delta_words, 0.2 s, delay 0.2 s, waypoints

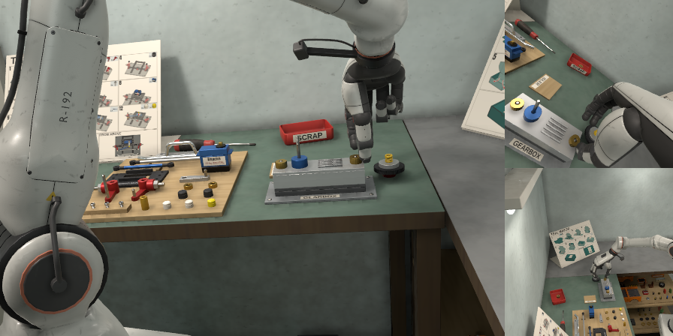R 168 323 956, 1 100 2, 13 -2 99, 47, tips 19 32 176, 34 100 178, 9 100 178, -14 57 94, -31 56 85. Base. Camera 400, -4 34 94, 99 11 0

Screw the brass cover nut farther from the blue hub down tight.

R left 12 near 4 tipaway 0 close 1t503501500m500500500r500500499l501500499 B500500500
